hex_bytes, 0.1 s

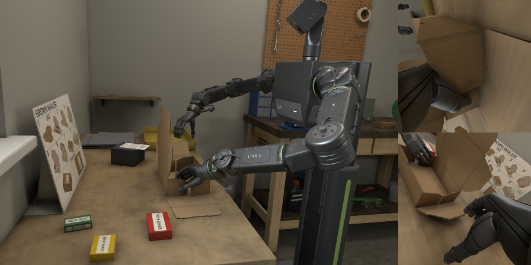R -41 297 1273, -1 98 -18, -66 -15 -74, 75, tips 12 -5 105, 17 83 105, 3 83 105, -11 83 102, -23 83 88. L -42 394 907, -77 61 -19, 20 -5 -98, 0, tips 9 -34 103, 19 -46 105, 4 -44 106, -11 -44 102, -25 -42 92. Base. Camera 1221, 1 21 98, 100 -5 0

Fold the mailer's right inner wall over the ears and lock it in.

7807FA8B58218868D8121800800800800800800800800800800800800800800800800800800800800800FFF800800800800800800800800800800800800800800800800800800
